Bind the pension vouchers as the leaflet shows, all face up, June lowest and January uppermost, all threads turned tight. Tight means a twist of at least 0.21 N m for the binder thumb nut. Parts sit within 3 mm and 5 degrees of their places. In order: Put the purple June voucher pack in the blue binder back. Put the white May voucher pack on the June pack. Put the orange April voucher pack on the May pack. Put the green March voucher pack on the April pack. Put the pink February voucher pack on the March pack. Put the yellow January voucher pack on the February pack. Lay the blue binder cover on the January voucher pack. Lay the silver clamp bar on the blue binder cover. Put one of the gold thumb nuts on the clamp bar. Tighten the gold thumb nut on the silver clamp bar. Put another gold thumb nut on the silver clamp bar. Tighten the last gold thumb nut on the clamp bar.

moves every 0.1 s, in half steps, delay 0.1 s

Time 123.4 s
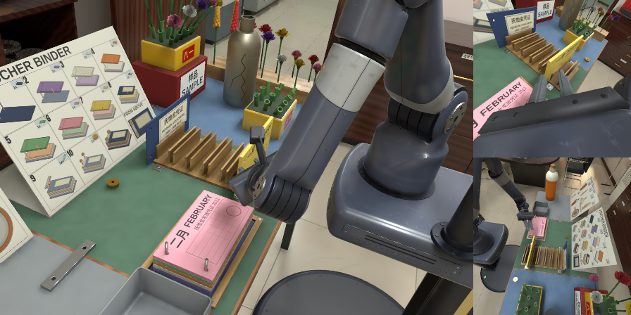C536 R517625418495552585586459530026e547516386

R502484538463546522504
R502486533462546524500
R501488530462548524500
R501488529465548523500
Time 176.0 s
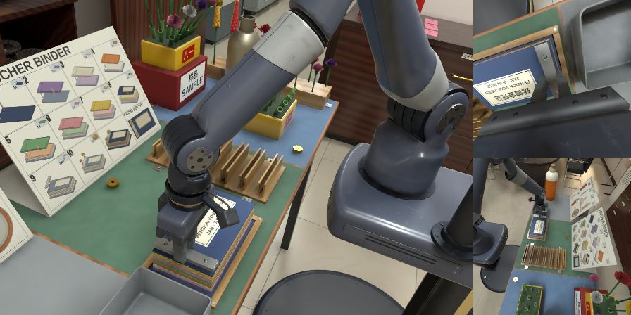C536 R488644371499600500460500408021e538520394

R501502503
R500504504
R500506504
R499510504
R499512504
R499498502
hold
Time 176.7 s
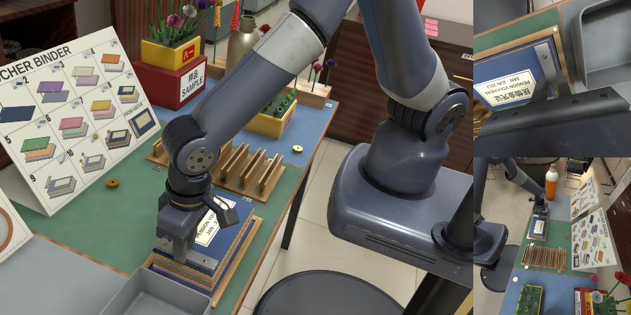C536 R488644371499600500460500408021e538520394

hold
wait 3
R499500502499500502500
hold
hold
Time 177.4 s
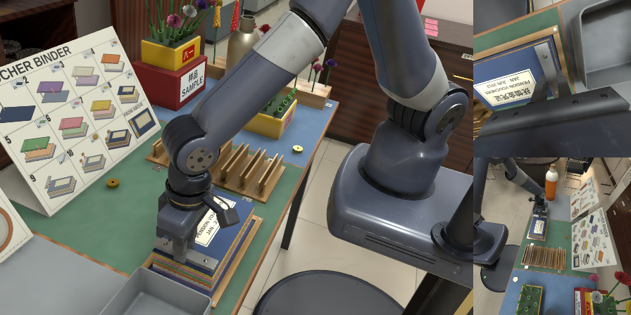C536 R488644371499600500460500408021e538520394

R499502502
R501502503499500502500
R500502504
R500504506
R498504506
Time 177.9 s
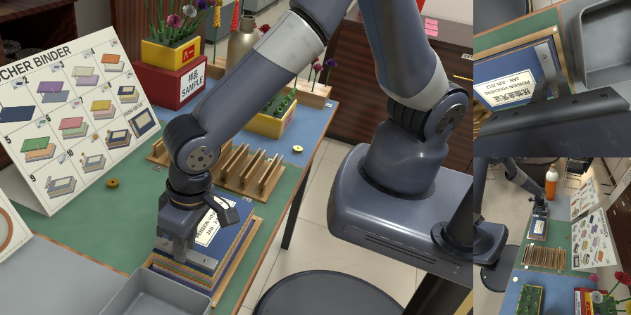C536 R488644371499600499460499408021e538520394

R497506503
R499508504
R499498502500500500500
hold
hold
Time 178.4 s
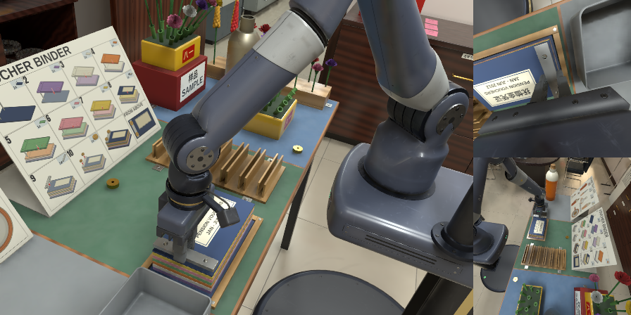C536 R488644371499600499460499408021e538520394

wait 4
R501500503502500501500
R503502503
R500502504
hold
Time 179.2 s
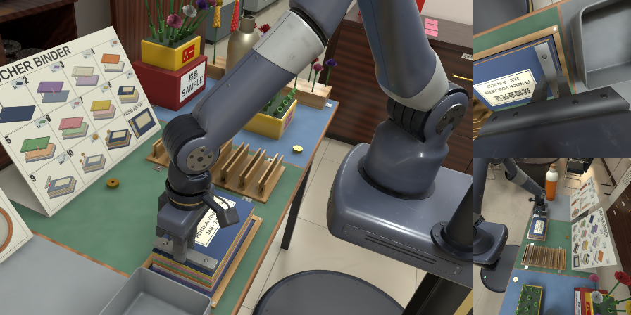C536 R488644371499600500460499408021e538520394

R499502504
R497502503
R498504499
hold
R500508500
R500500500
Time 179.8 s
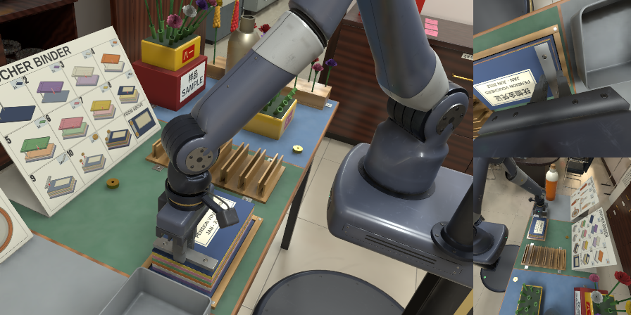C536 R488644371499600500460500408021e538520394

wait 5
R501500498499500502500
R501498496
hold
R503498499
hold
